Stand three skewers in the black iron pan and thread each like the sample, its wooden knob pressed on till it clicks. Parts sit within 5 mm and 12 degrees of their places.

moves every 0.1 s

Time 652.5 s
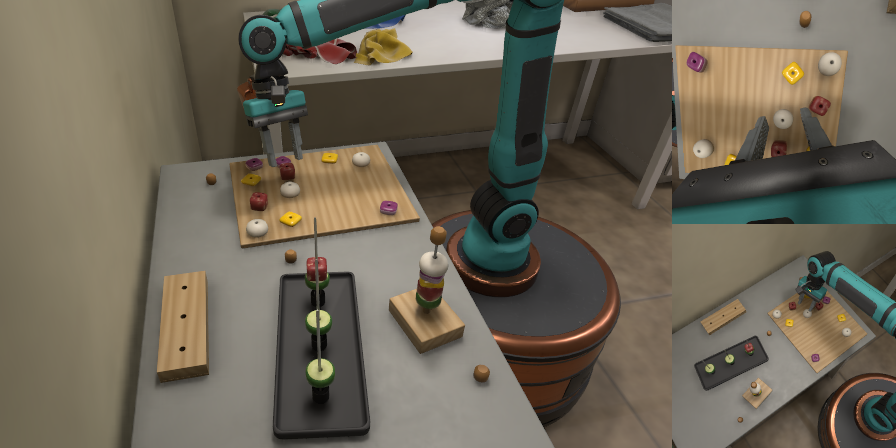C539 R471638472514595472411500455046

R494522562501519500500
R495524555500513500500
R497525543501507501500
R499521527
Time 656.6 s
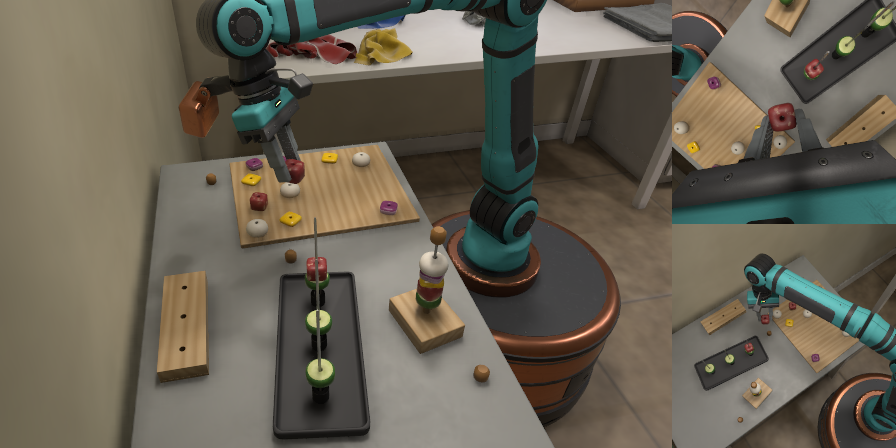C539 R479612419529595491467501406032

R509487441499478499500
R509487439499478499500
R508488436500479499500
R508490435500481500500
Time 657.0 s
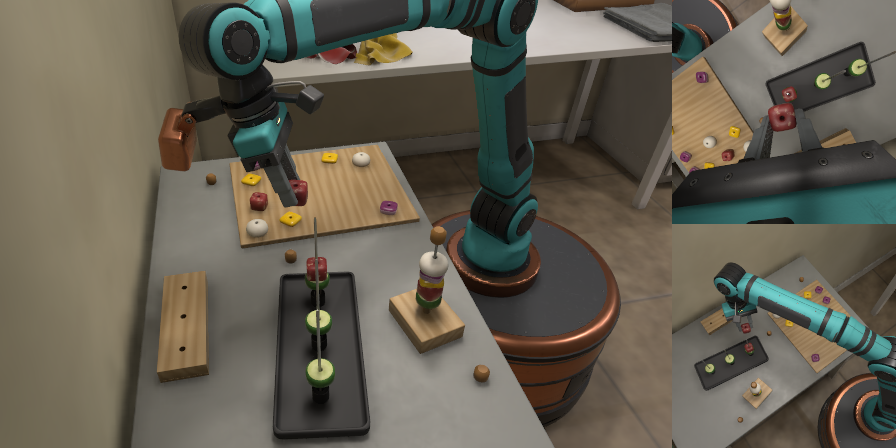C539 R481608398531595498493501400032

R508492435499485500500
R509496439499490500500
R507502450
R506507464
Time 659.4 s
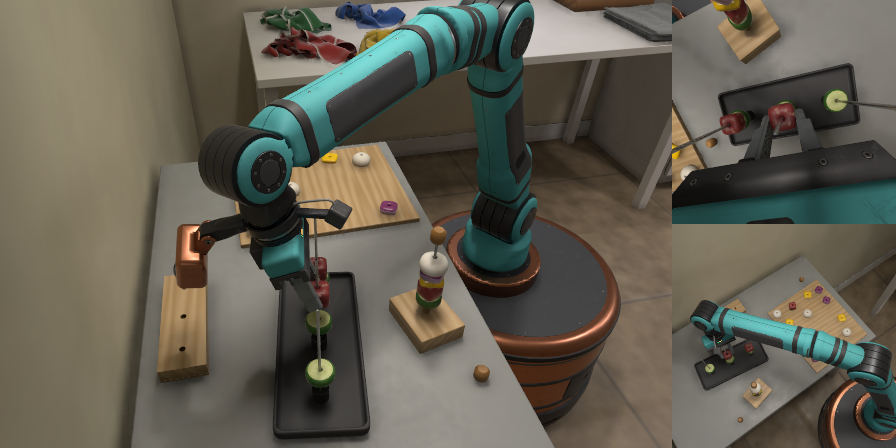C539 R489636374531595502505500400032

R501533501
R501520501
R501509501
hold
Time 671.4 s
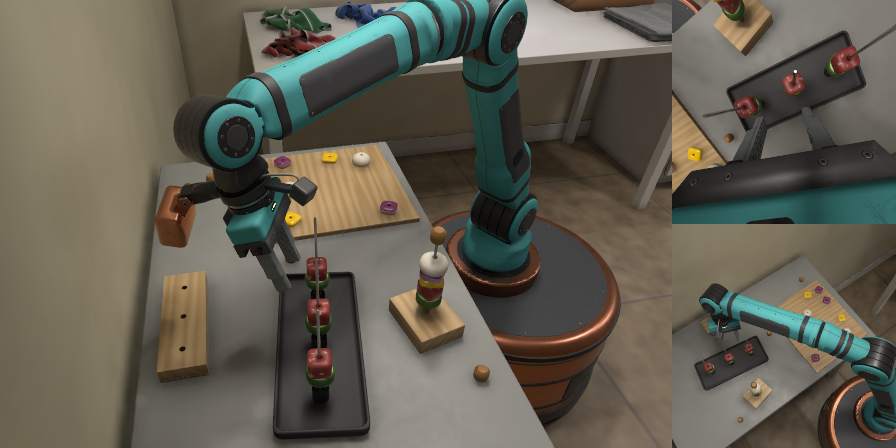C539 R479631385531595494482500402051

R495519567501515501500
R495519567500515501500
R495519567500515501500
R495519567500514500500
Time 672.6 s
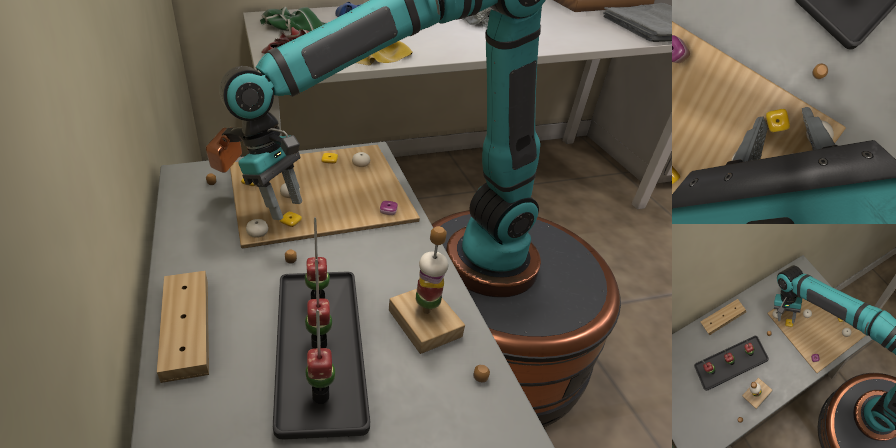C539 R473651448526595482445500417051

hold
hold
R501499503
hold
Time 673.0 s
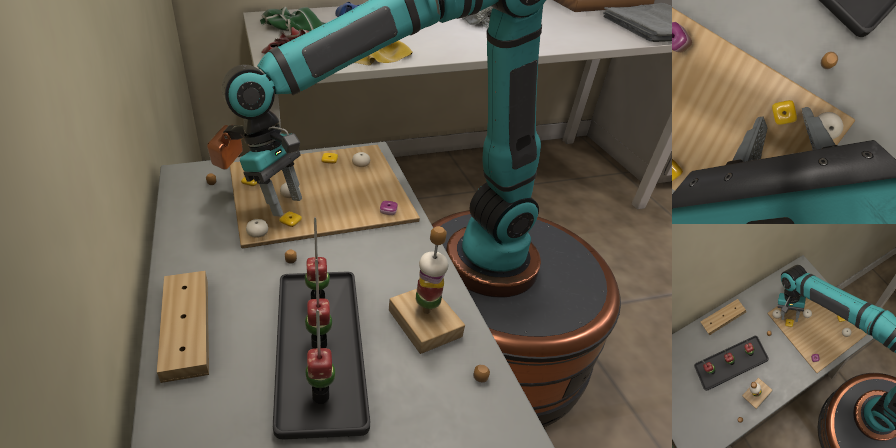C539 R473652451526595483445500417051

hold
R501507501
R501515500
R501519500
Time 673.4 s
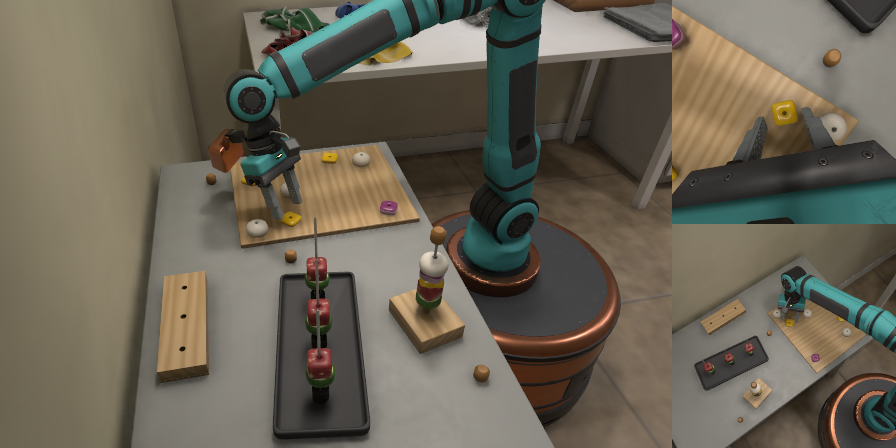C539 R473655451526595483445500417051

R501517501
R501510501500501500500
hold
hold
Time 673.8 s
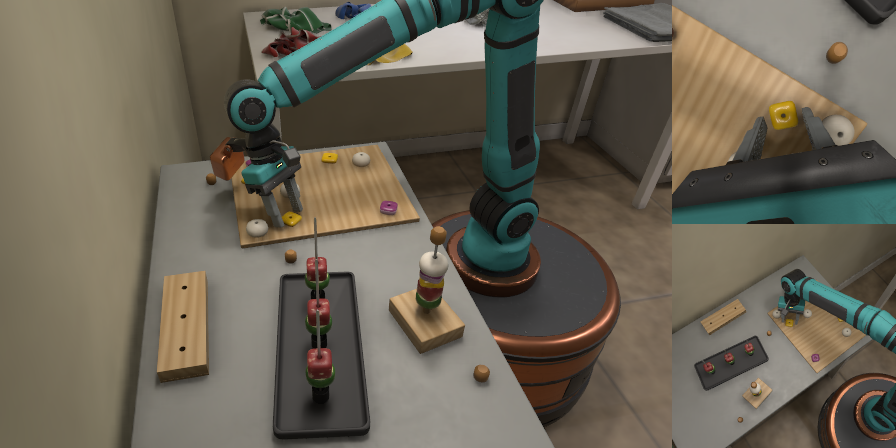C539 R473659451526595483444500417051

R501499501500500500479
hold
hold
hold
R501496500
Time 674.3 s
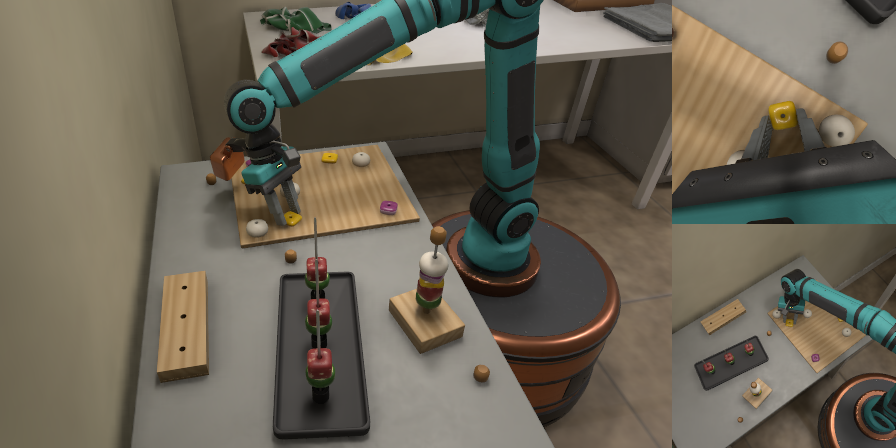C539 R473659451526595483444500417036

R501484500
R502469498500499500500
R503454491500495500500
R504445483500491500500
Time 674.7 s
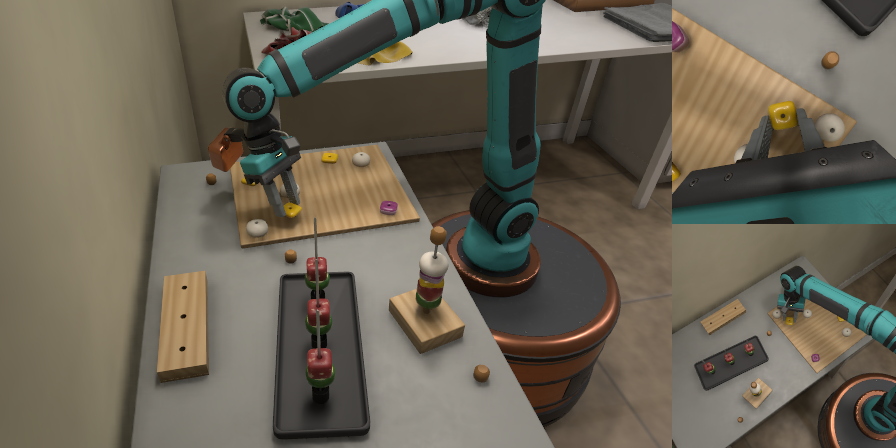C539 R473651450526595483446500416036

R506445472500486500500
R507448464499483500500
R509453456499480500500
R510458451499479499500
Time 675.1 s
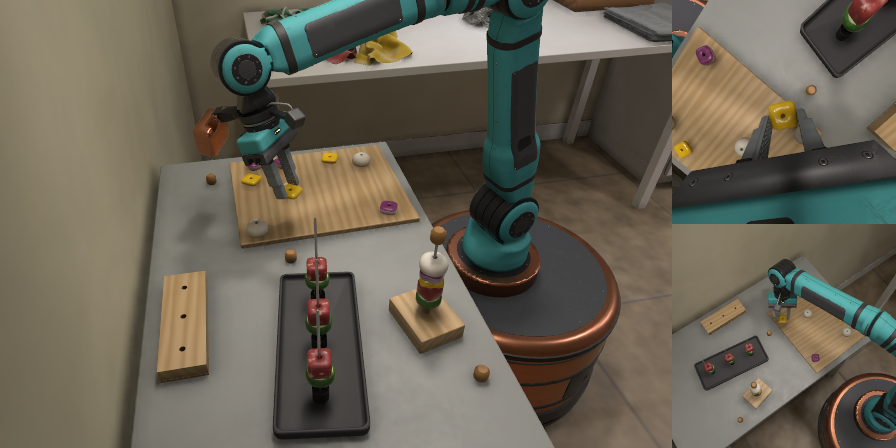C539 R475633439528595488462500408036

R511463446500478499500
R511468444500478499500
R510470442500479500500
R511471443499481500500
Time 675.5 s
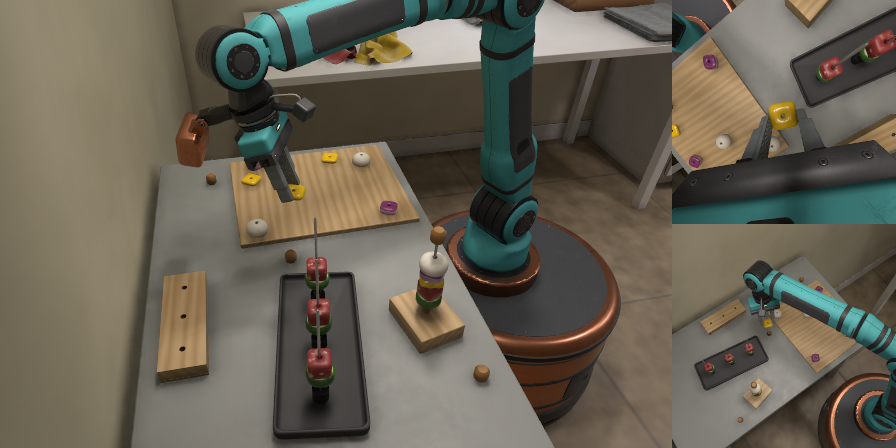C539 R478622421530595497487501401036

R511471444499483500500
R510473446499486499500
R509477454
R507482464
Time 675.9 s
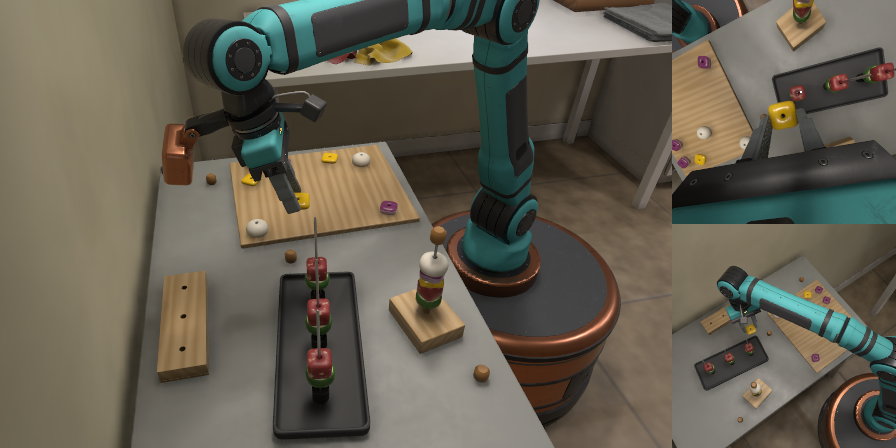C539 R481613402531595502504500400036

R505488479
hold
hold
hold
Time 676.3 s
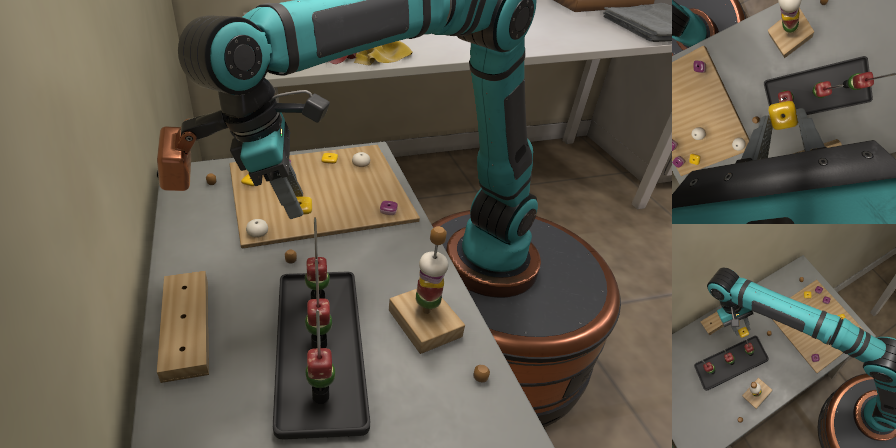C539 R482610397531595501504500400036

hold
R509502501
R516504501
R518507501
R514509502
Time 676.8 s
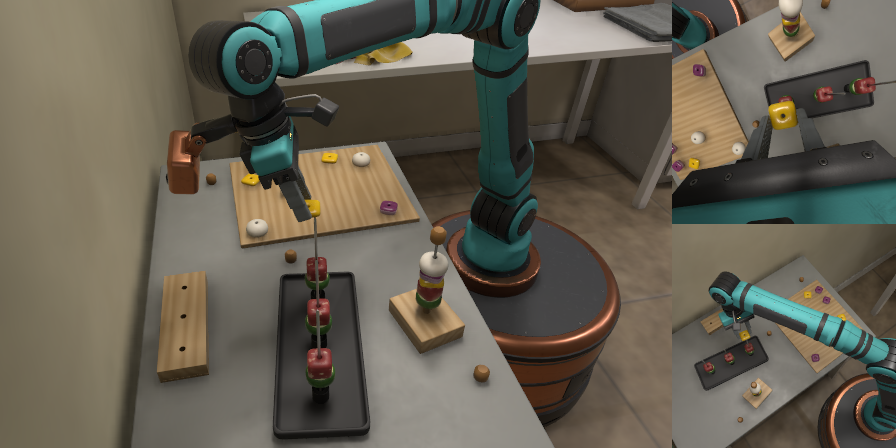C539 R486612397531595501504500400036

R507511502
R503514501
R502520501
R502529501
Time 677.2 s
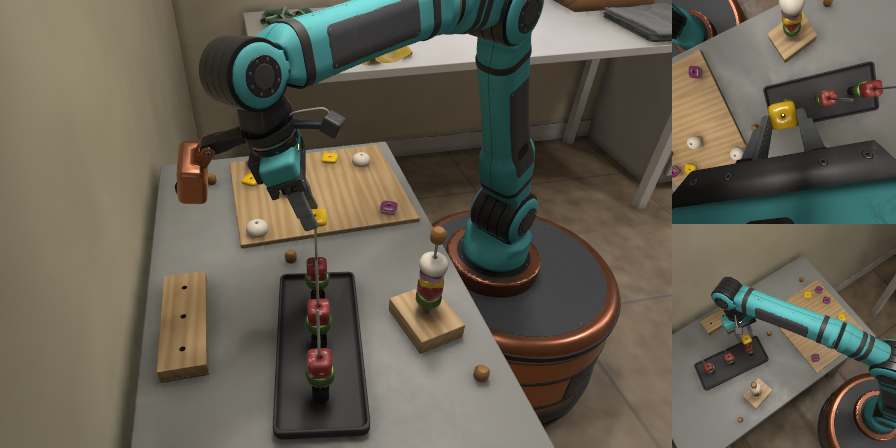C539 R488617397531595501504500400036

R501538501
R501544501
R501543501
R501536501
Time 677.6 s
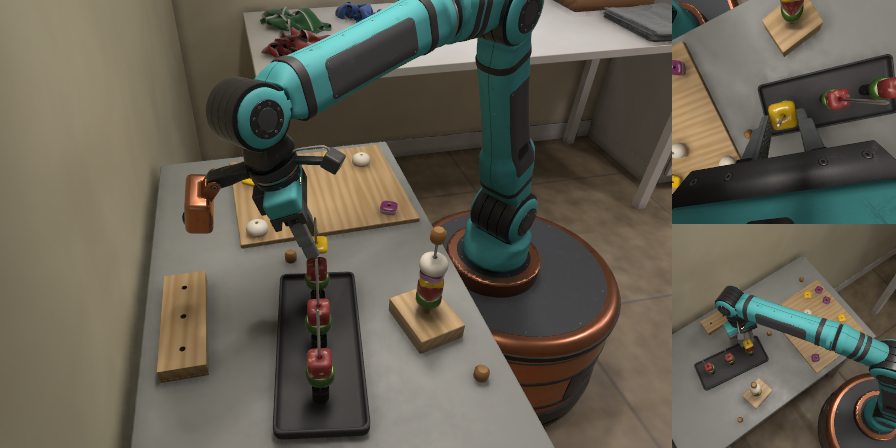C539 R488631397532595501504500400036

R501522501
hold
hold
hold
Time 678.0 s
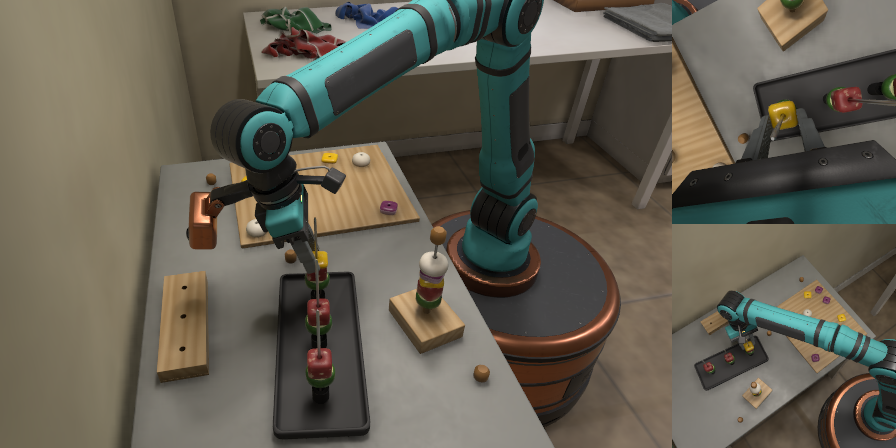C539 R488637397531595501504500400036

hold
R501499501500499500514
R501499501500499500513
hold
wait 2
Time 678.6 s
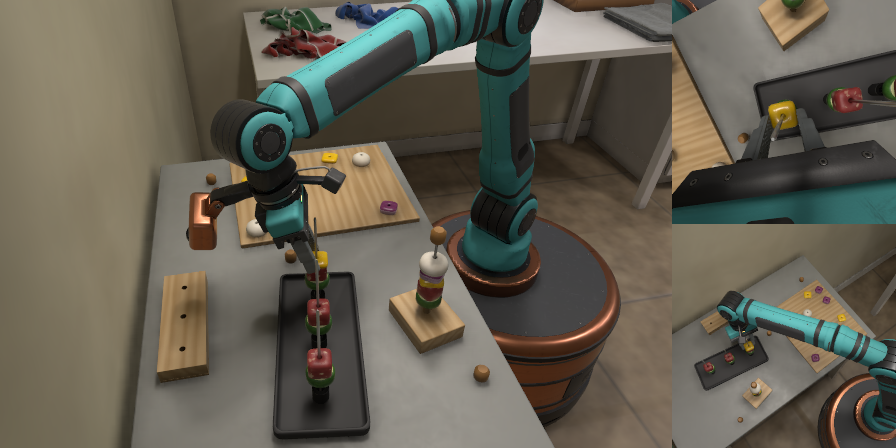C539 R488637397531595502505500400036

hold
hold
hold
R496493502
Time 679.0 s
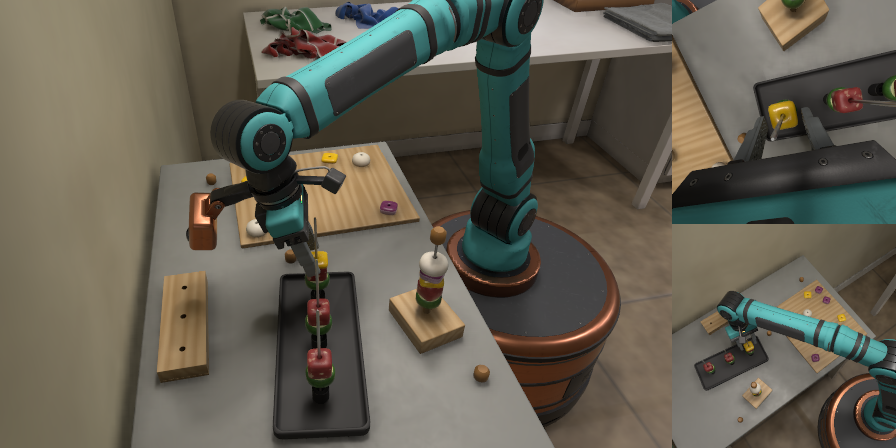C539 R488637397531595502505500400049

R487483505
R483480518500501501500
R487487539
R495497557500502500500
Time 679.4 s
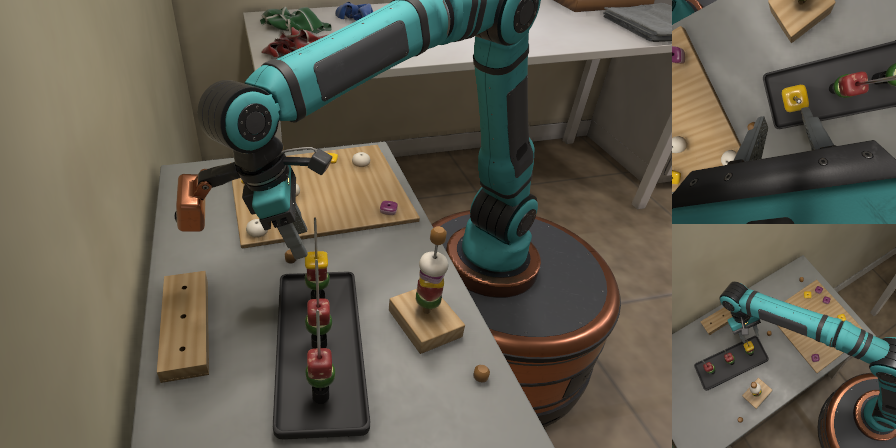C539 R483633405531595501504500400049

R502504567500503500500
R505507570500504500500
R506509570500505500500
R507511570500505500505
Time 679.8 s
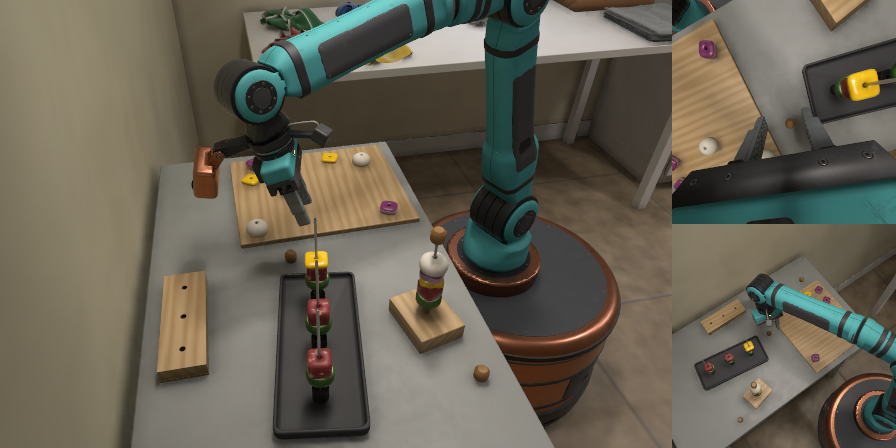C539 R484636428531595499499499400049

R507512569500505501500
R508512569501505501500
R508511569501506501497
R509512569501506500500
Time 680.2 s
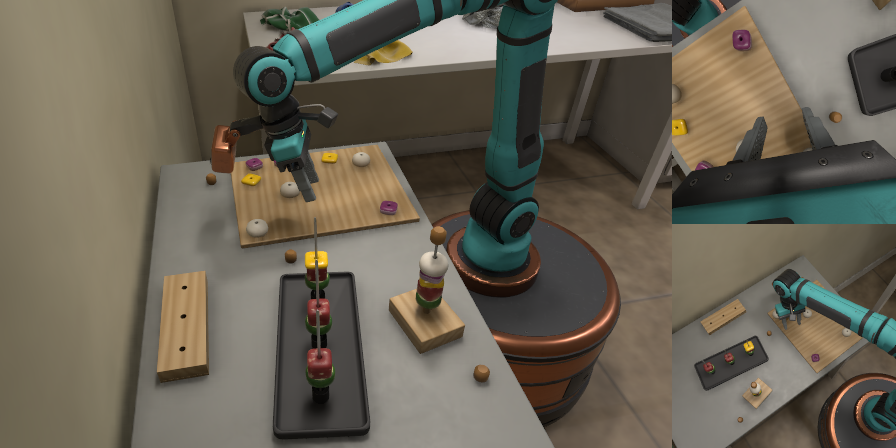C539 R486640448531595497494499400050

R509512569501506500500
R509512569501505500500
R508513569501505500500
R508513570500504501500
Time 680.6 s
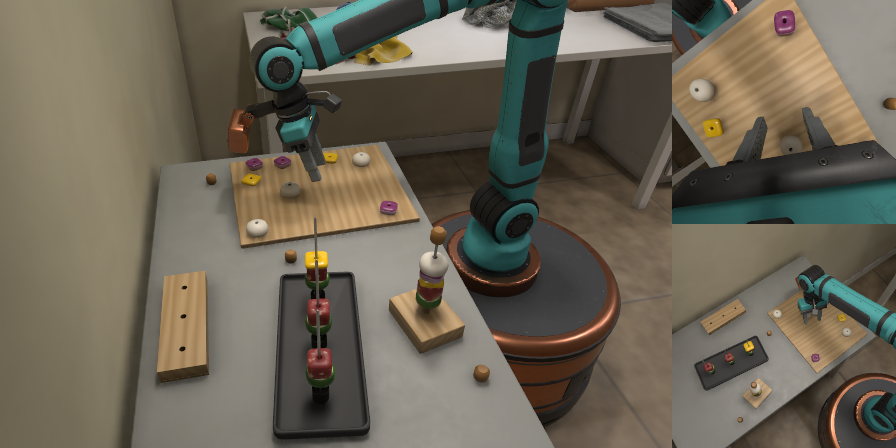C539 R488645474531595495486500401051

R508513570500504501500
R509512569501504501500
R508512568501503500500
R508511561501502500500
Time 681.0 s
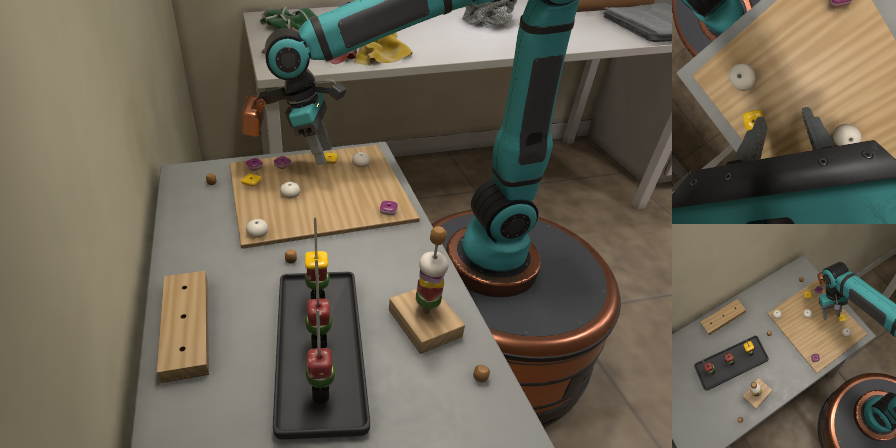C539 R491649497530595493481499402051

R506509550
R505505535
R503502519
hold
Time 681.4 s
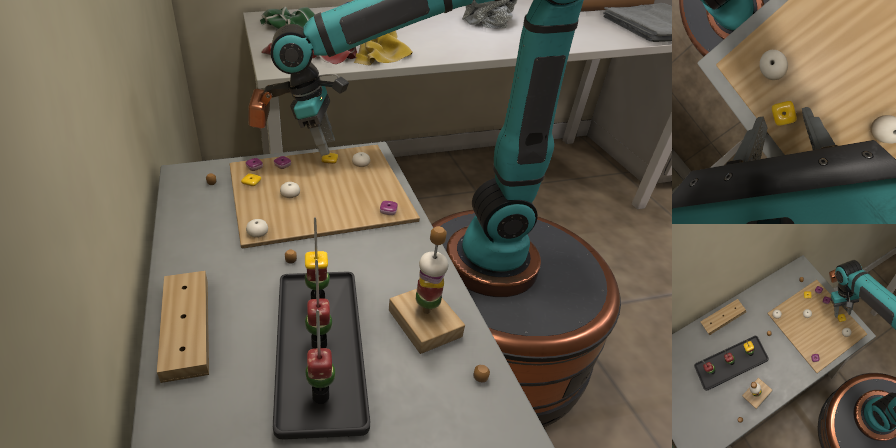C539 R492652508530595493481499402051

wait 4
R500499500
hold
hold
hold
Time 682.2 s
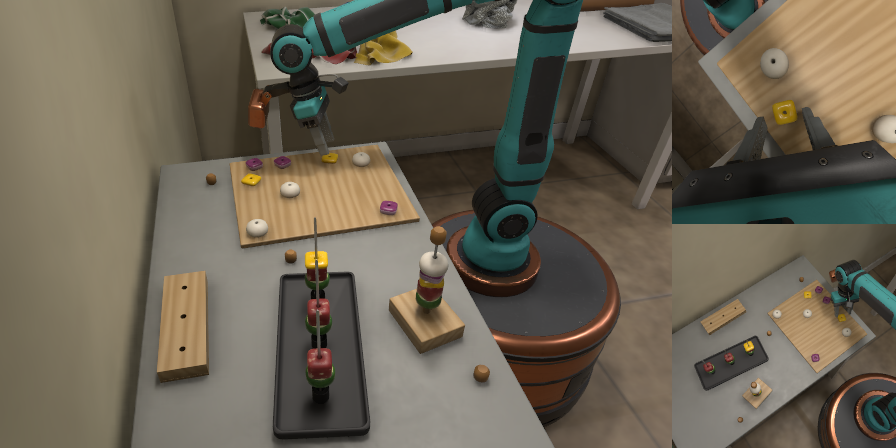C539 R492652508530595494481500402051

R501507499500498500500
R501515499500497500500
R501520499500496500500
R501518500
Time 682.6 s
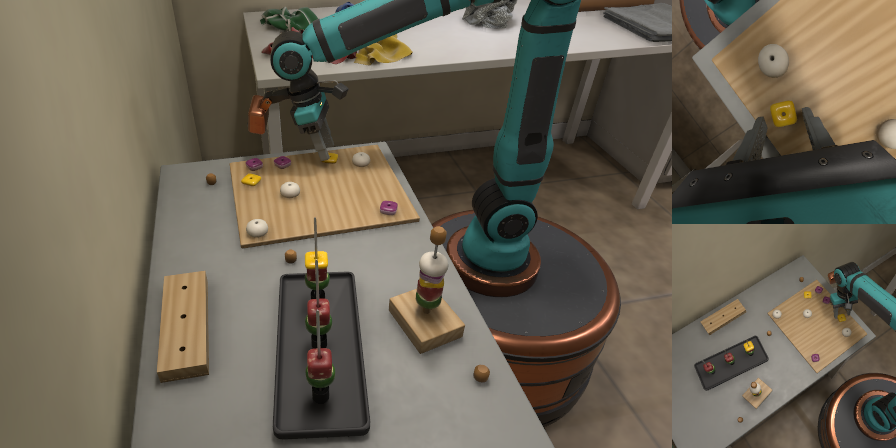C539 R492656508531595495484500401051

R501511500
R501505500
hold
R501499500500500500479
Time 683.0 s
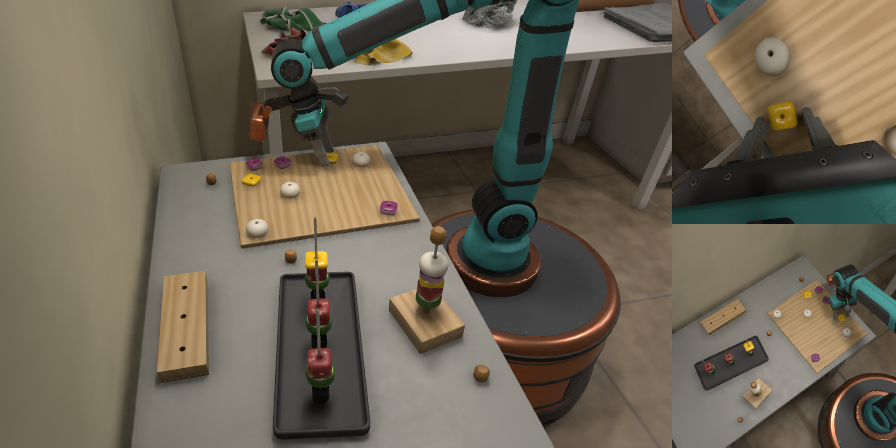C539 R492659508531595495485500401051

hold
hold
hold
R501497499
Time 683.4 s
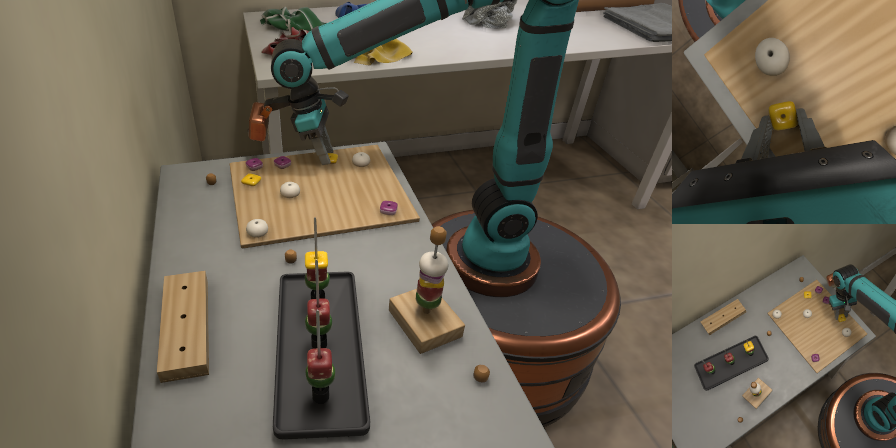C539 R492659508531595495485500401036

R500488492
R500476483
R499468467
R498465454
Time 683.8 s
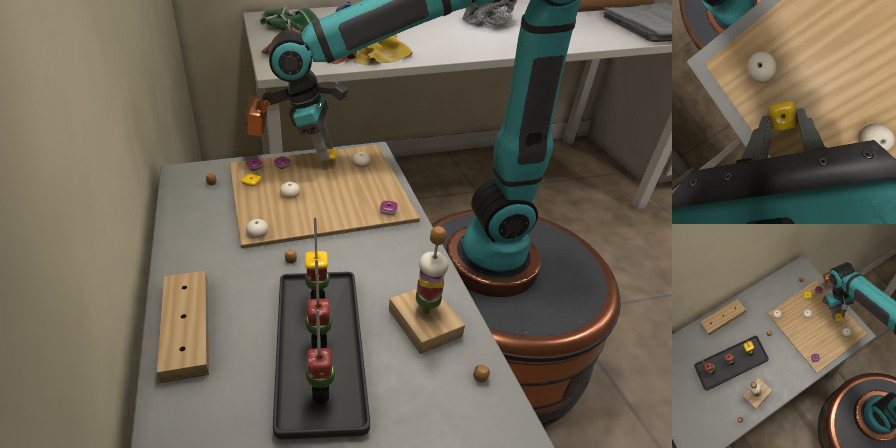C539 R492651501531595496485500401036

R497466444500499500500
R497467440499498500500
R497468439499498500500
R497469438499497500500
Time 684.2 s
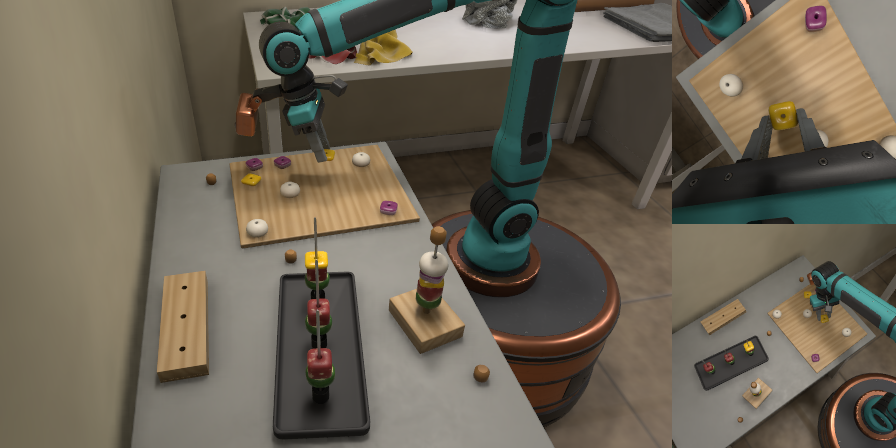C539 R490640481530595497487501401036

R496470438499497500500
R497470438499497500500
R497470438499497500500
R497471437499497499500
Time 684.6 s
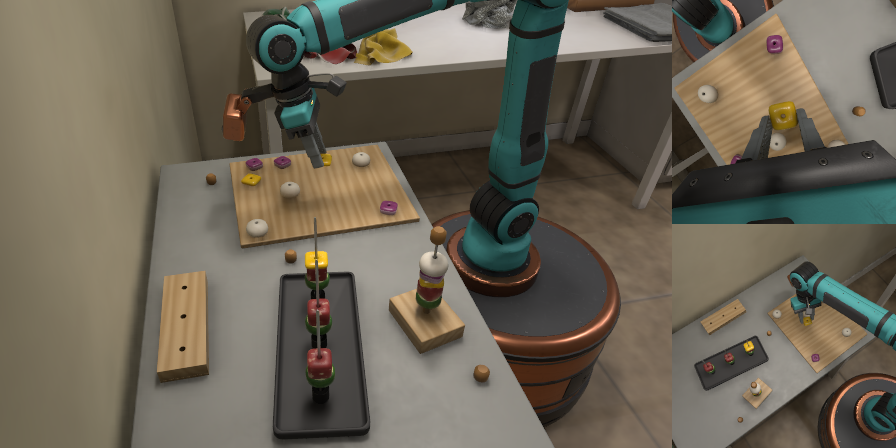C539 R489632463530595498491500400036

R497471437499497499500
R497471437499497499500
R497471438499497500500
R497472438499496500500
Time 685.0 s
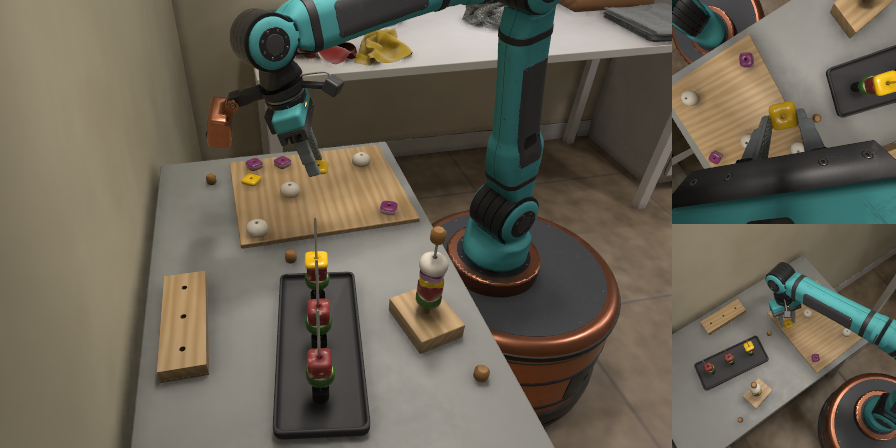C539 R488622441531595499495500400036

R497472437499496500500
R497473437500496499500
R496474437500497500500
R497475437499497500500
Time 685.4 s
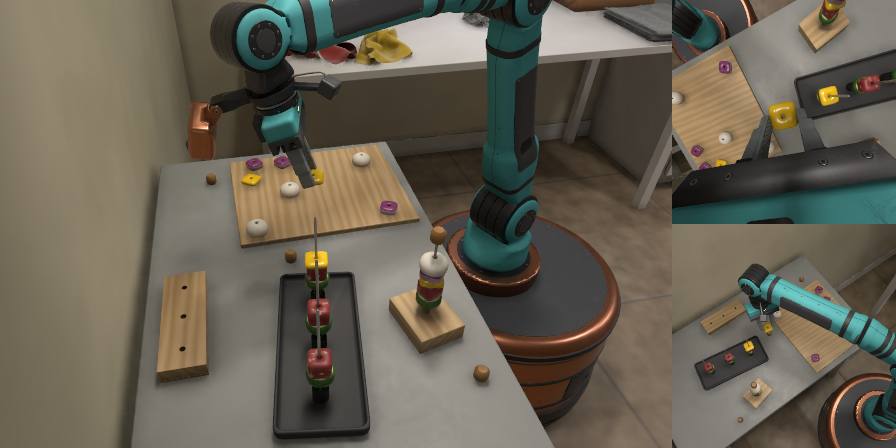C539 R486613417530595501500501400036

R497476436499497500500
R497477436499497499500
R497481435
R496485434500498499500
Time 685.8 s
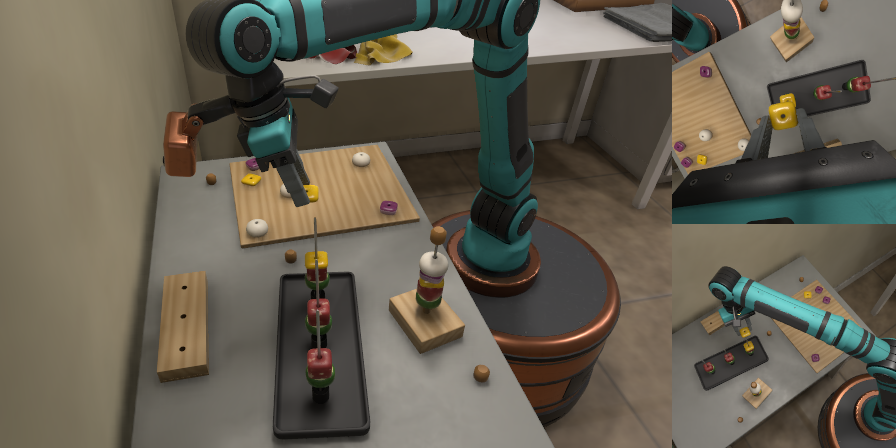C539 R485606398531595501503500400036

R497493435
R497502439499499500500
R498513455499499500500
R499520472
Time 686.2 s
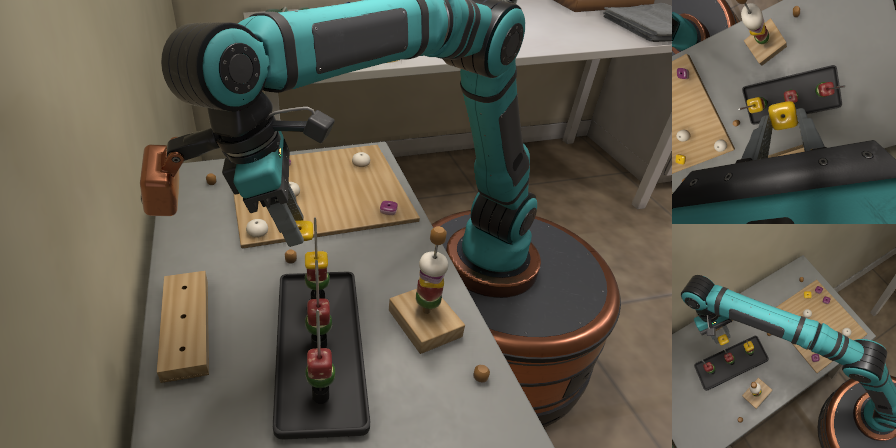C539 R484606377531595502505500400036

R500516488
R501508495
hold
hold
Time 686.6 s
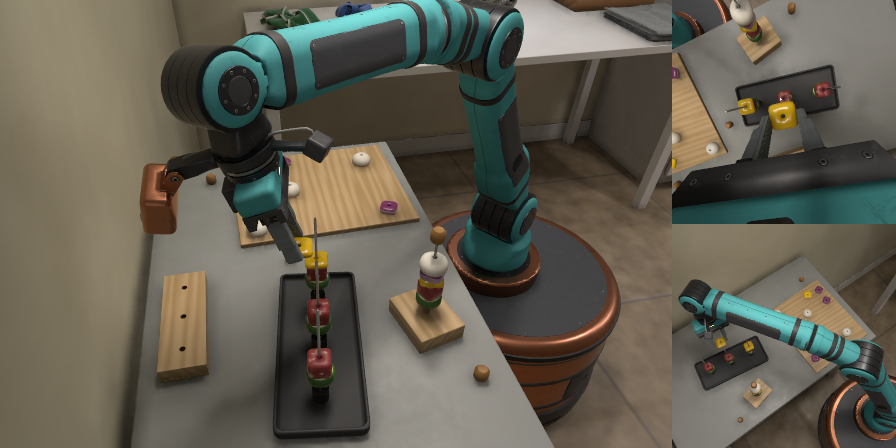C539 R484610374531595501505500400036

R501499501
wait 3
R501498502
hold
hold
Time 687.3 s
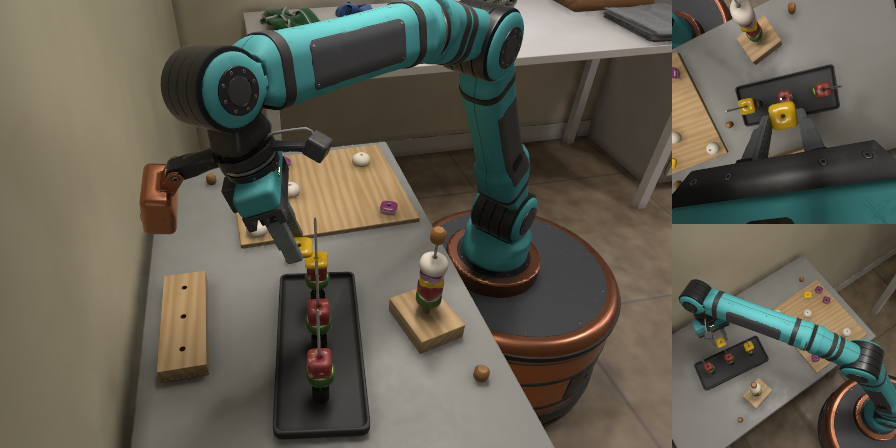C539 R483611374531595501505500400036

hold
hold
R510501501
R517504502
R519507502
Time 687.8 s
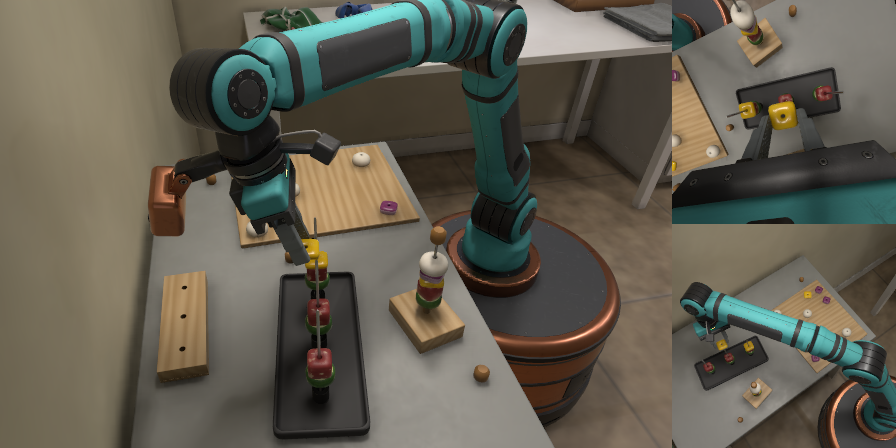C539 R487612374531595502505500400036

R514509502
R508511501
R504513501
R502519501
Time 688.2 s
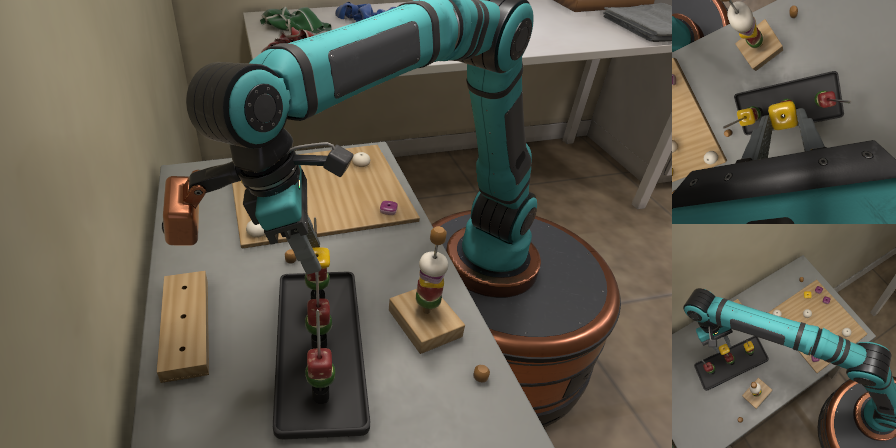C539 R489616374531595502505500400036

R501528501
R501538501
R501544501
R501543501
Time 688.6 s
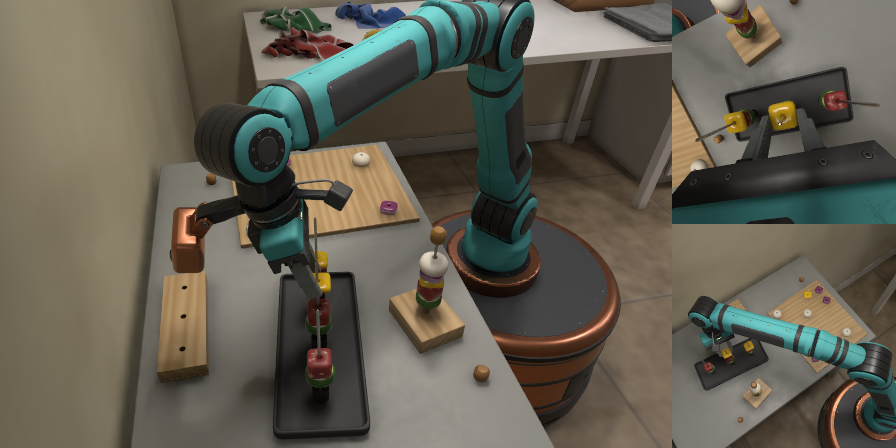C539 R489629374531595502505500400036

R501536501
R501522501
R501510501
hold
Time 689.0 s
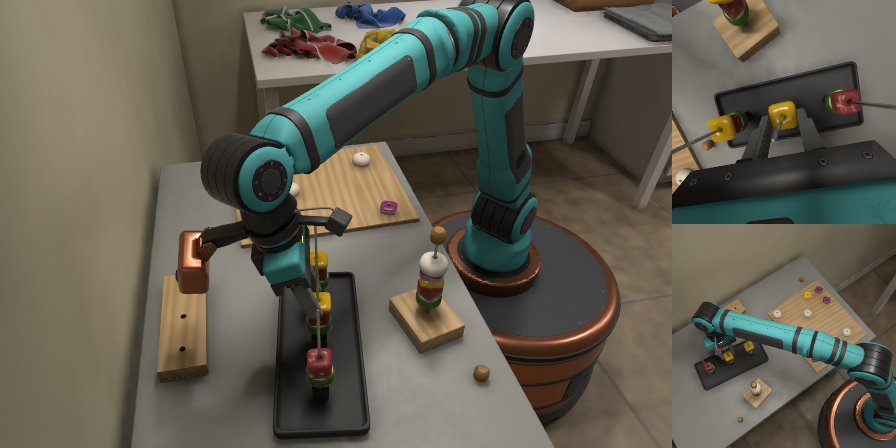C539 R489637374531595501505500400036

hold
hold
R501498501500500500515
R501498501500500500513
hold
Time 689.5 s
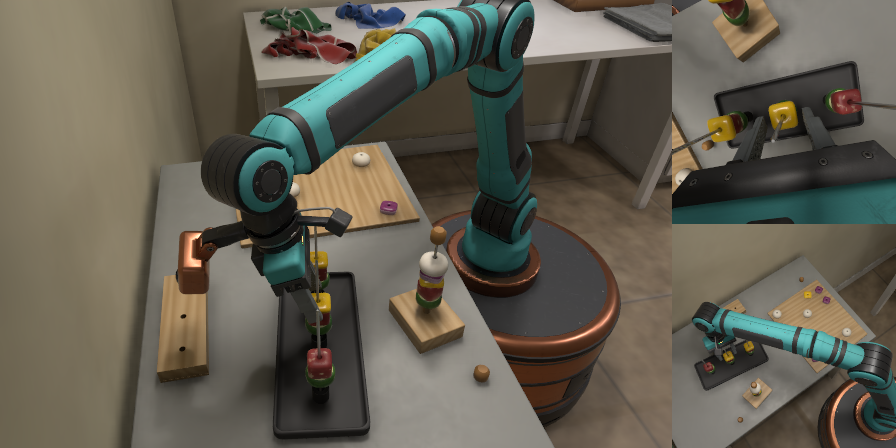C539 R489637374531595502505500400048

hold
R499497501
R491489502
R481481507
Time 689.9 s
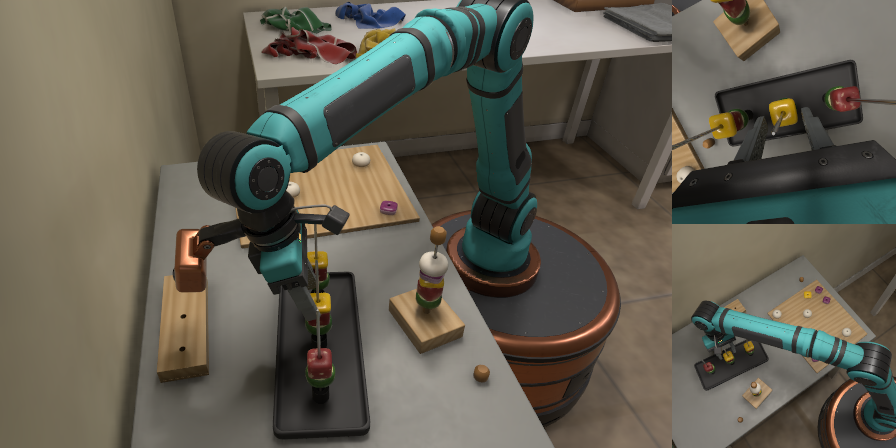C539 R487635375531595502505500400049

R475483524500497500500
R474490543500494500500
R477499558500489500500
R479504564500485500500
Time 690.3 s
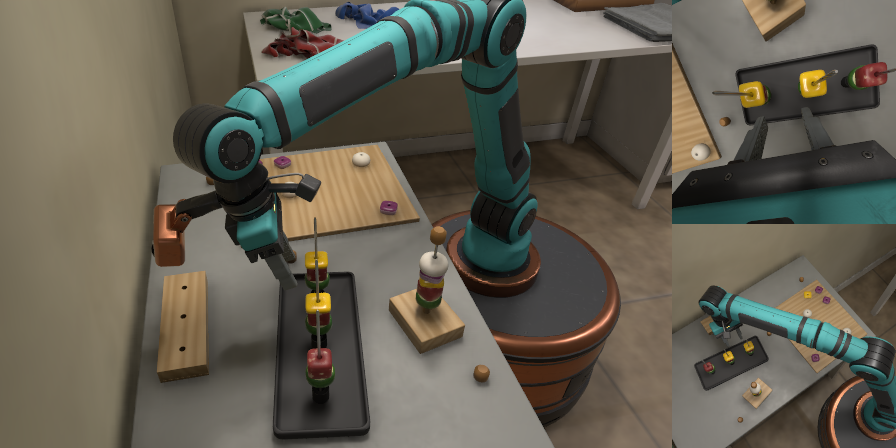C539 R479633389531595504513500401049

R480508565500481500500
R481510565500479501500
R482510564500478501500
R483510563501478501505
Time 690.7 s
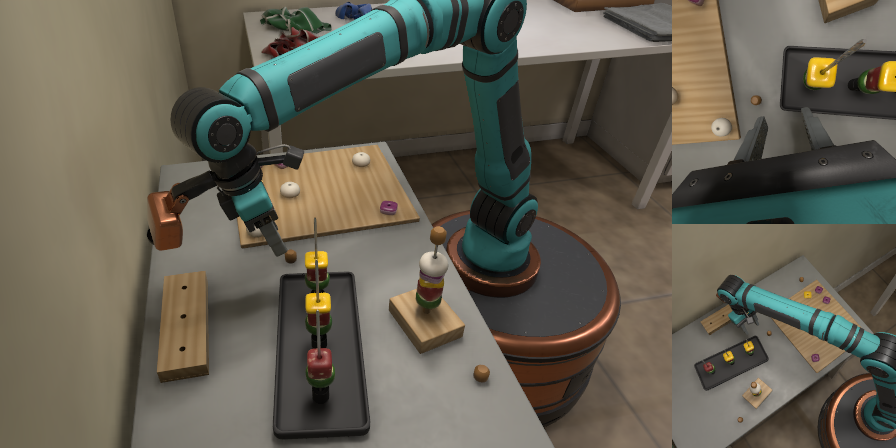C539 R472637410529595511536499407049

R483510561501477500500
R484510560501477500500
R484510559500477500497
R485509559500477501500
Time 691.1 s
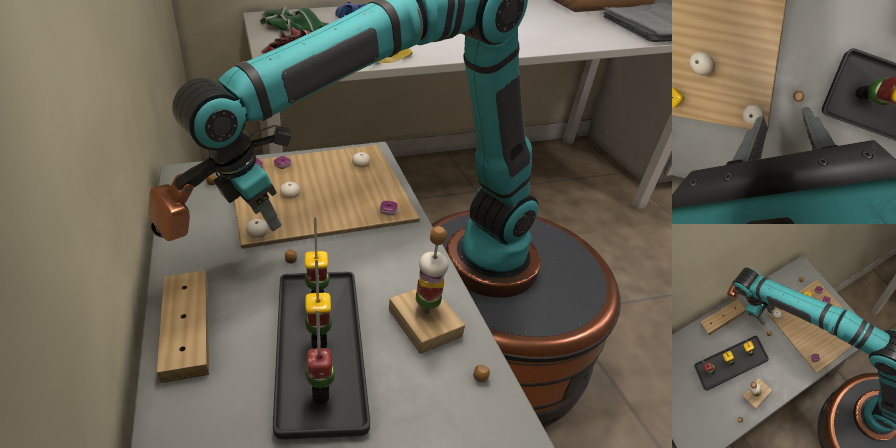C539 R466641430525595518560499420051

R484510560500477501500
R483510561501477501500
R483511562501478500500
R483511564501478500500
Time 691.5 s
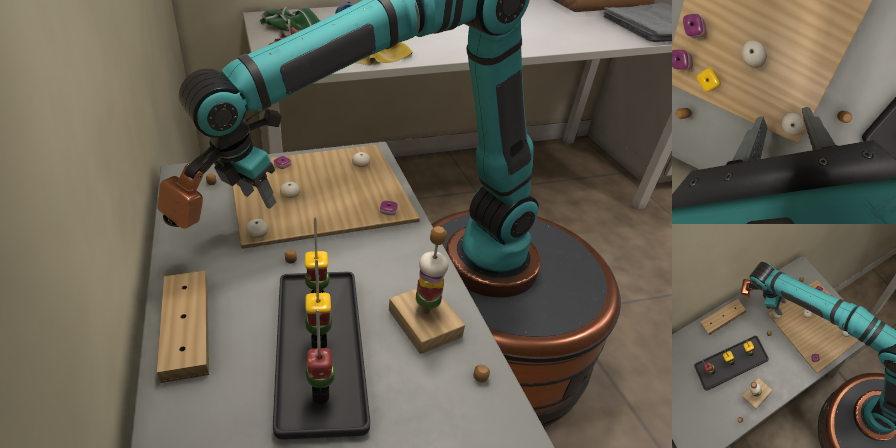C539 R460644450520595524579499438051

R482512565500479500500
R482511565500481501500
R483511564500484501500
R484510561500488501500
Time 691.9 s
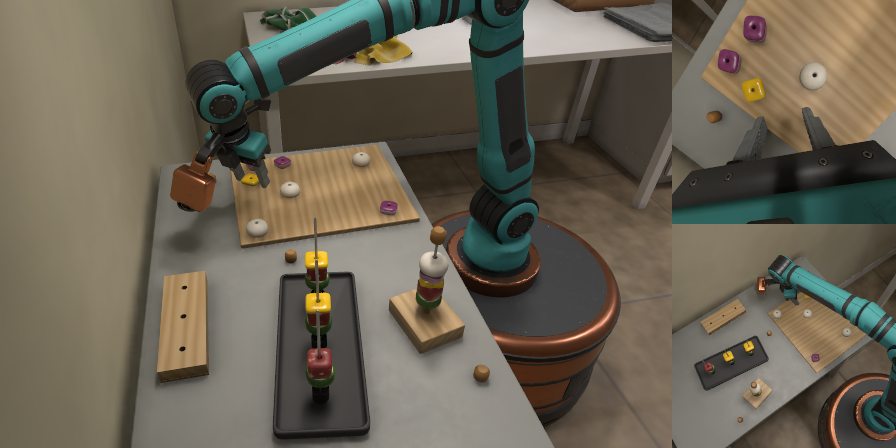C539 R453649472514595527590499457051

R486509551
R490507540
R494504524
hold
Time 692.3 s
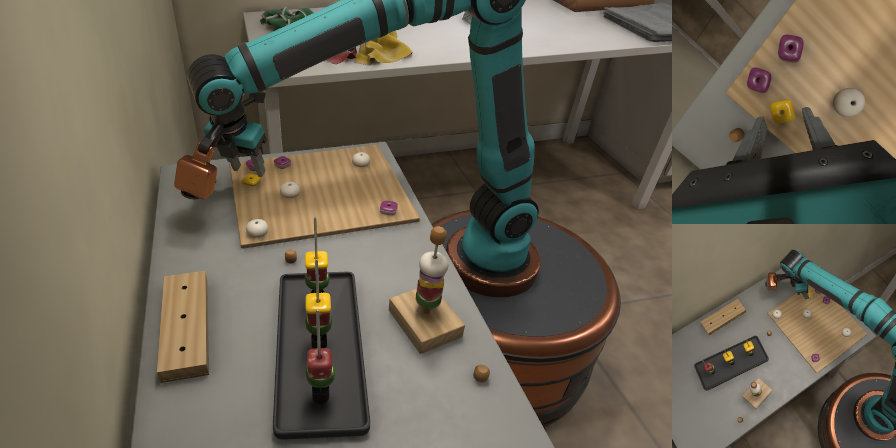C539 R450652484512595528592499460051

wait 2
R501498501
hold
R501503501
R501511501500501500500
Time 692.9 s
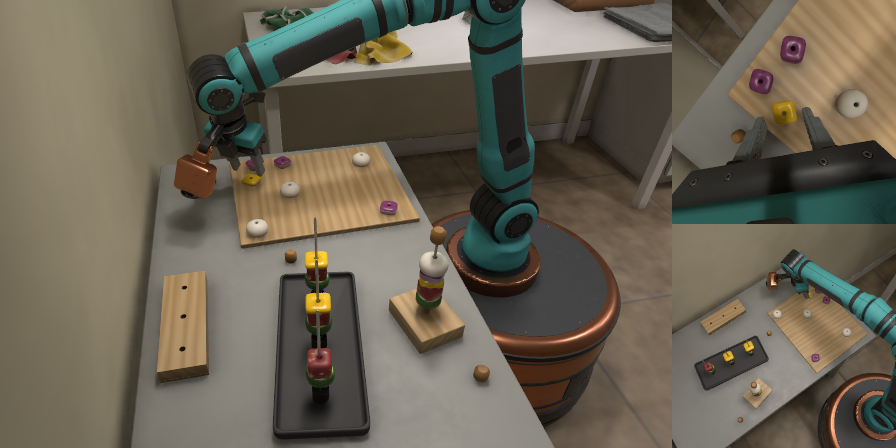C539 R450652485512595528592500460051

R501517501
R501518501
R501514501
R501508501
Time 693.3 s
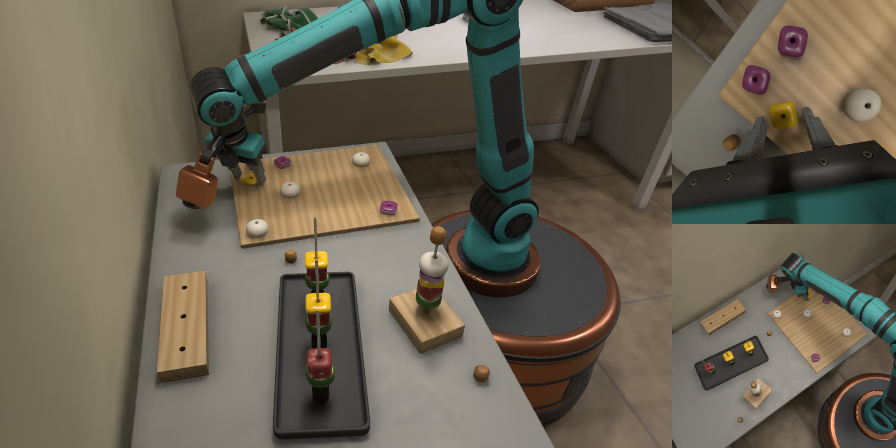C539 R450658485513595528591500459051

hold
hold
R501499500500500500479
hold
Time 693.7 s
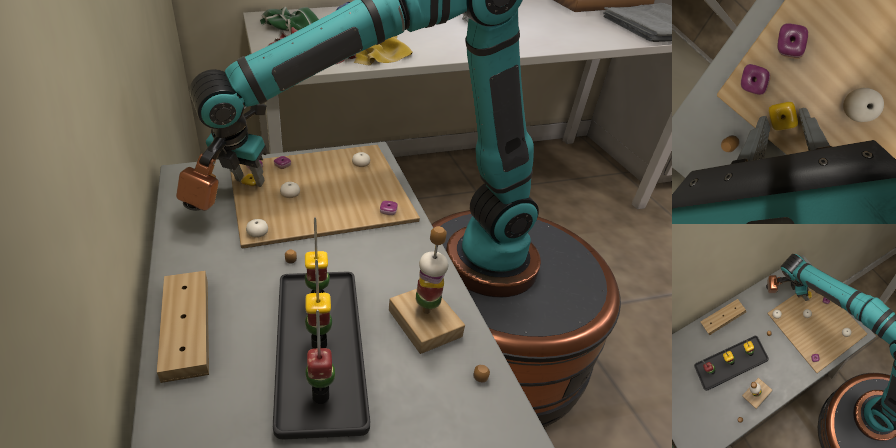C539 R450659485513595528591500460036

hold
hold
R502493497
R504482489
R507473475
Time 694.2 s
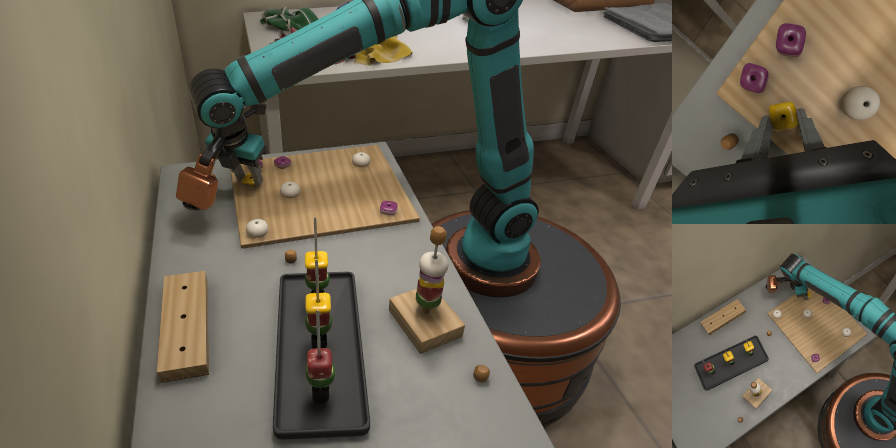C539 R450657483513595528591500460036

R511469459
R515471447
R516473441
R517475439
